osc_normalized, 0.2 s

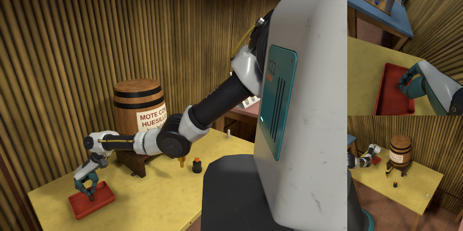R 594 -311 54, 0 1 -100, 90 43 0, 2, tips 15 36 124, 25 50 125, 6 56 125, -10 43 56, -22 41 51. Base. Camera 142 222 621, 17 -90 -40, -98 -17 -5

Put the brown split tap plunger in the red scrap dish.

[-0.002, 0.002, -0.011, -0.013, -0.008, 0.000, 1.00, 0.000, 0.000, 0.000, 0.000, 0.000, 0.000, 0.000, 0.000, 0.000, 0.000, 0.000, 0.000, 0.000, 0.000, 0.000, 0.000, 0.000, 0.000]
